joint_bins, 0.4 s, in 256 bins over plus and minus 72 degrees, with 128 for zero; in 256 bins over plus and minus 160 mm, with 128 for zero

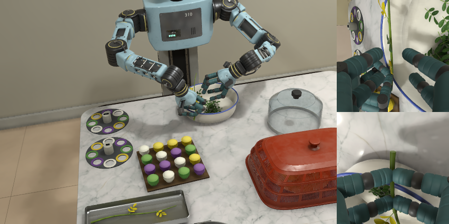R joints 86 22 -90 66 108 -74 155, 553 -29 815, -9 40 -91, -42 -85 -33, 0, tips 19 -6 109, 19 6 108, -19 6 109, -19 -6 109. L joints 57 31 -48 84 105 -84 -53, 492 34 876, -21 -76 -62, 0 64 -77, 22, tips 18 19 131, 19 -19 131, -19 -19 131, -19 30 131. Torso joints 568. Base. Camera 1916 -266 1786, -82 7 -57, 15 98 -9

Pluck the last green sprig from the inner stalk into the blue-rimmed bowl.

128 128 128 128 128 128 128 1 128 128 128 128 128 128 128 128 128 128 128 128 126 126 124 129 126 135 130 49 128 128 128 128 129 128 128 128 128 128 123 128 128 128 128 128
